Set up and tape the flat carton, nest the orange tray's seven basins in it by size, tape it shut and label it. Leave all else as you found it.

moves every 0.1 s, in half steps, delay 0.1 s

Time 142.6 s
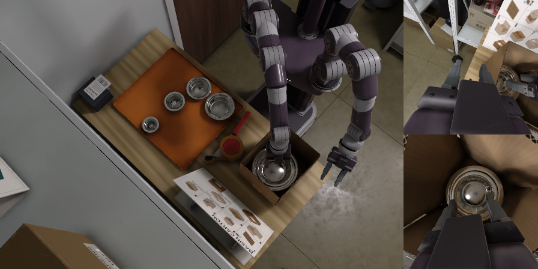C572 R550913340504595469400505505071e541824420 L596894317462564433413500549045e608799394

R472408538502506500500
R452434565502508500500
R439466585502512500500
R431486592500514500500
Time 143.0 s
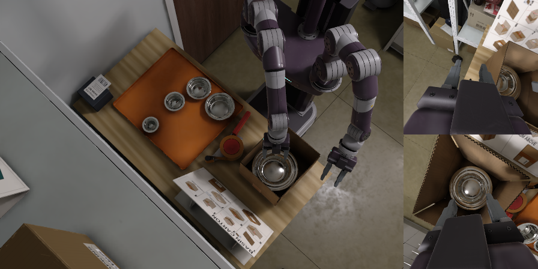C572 R543897349502595469401506509071e537809431 L596894317462564434413500549045e608799394

R428502596502514500500
R430510596502516500500
R431522594502518502500e474466541 Le500500502
R433534590502518502500
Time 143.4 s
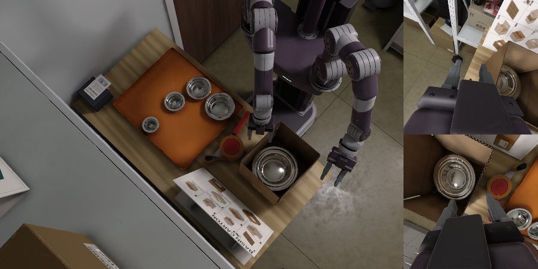C572 R529898368499595468402506520071e531800441 L596894318462564434413500549045e608799394

R435546588502518500500
R435554588502520500500
R437556587502520500500
R439556585502520502500
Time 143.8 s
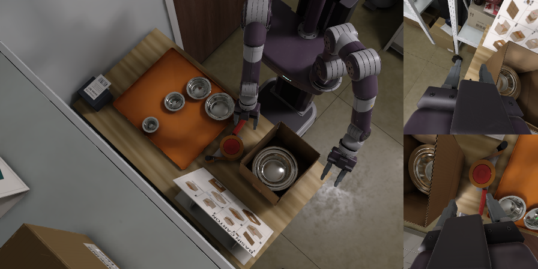C572 R516908385495595469406506533071e525799445 L596894318462564434413500549045e608799394

R437558585502522502500
R439556583500524500500
R437558585500526500500
R435560582500528500500
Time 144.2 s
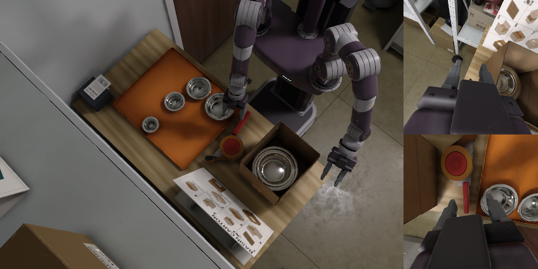C572 R504921402490595470412506548071e517804446 L596894317462564433413500549045e608799394

R435566578500528502500
R442570575500526502500
R461552554502518502500
R483524525
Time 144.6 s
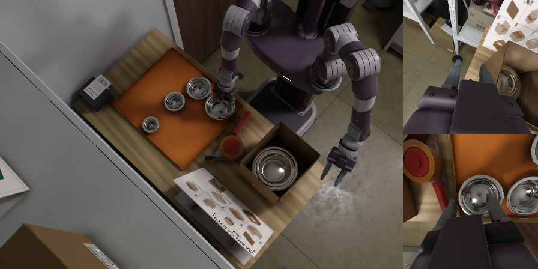C572 R492935417485595473422506563071e507813445 L596894318462564433413500549045e608799394

hold
Re483494475
hold
hold
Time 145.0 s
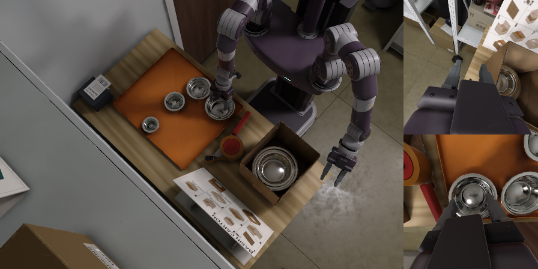C572 R490936418484595474424505564071e506813444 L596894318462564433413500549045e608799394

hold
hold
R502524502498500500484
R502548500498500498500
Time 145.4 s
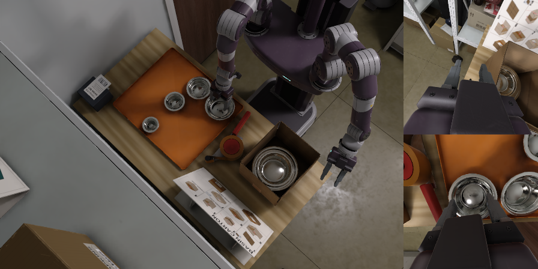C572 R490936418484595473424505564071e505815443 L596894318462564433413500549045e608799394

R502556500
R500548502
R500544504
R500540504
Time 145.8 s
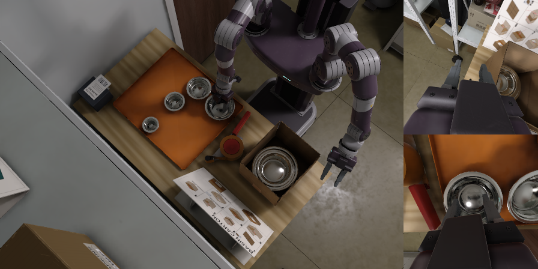C572 R490948418485595473424506564055e502825438 L595894317462564433413500549045e608799394

R502526504
hold
R500500502
hold
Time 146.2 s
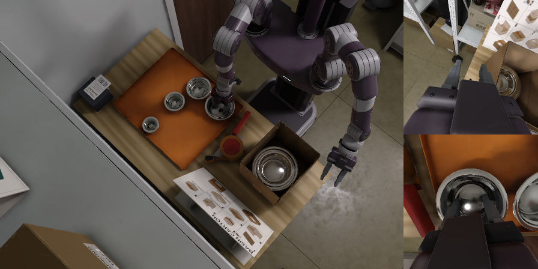C572 R491952418485595473424506564055e502829437 L596894317462564433413500549045e608799394

R500498502500498500540
R500498500500492500500
R500498500500486500500
R500500502498482500500
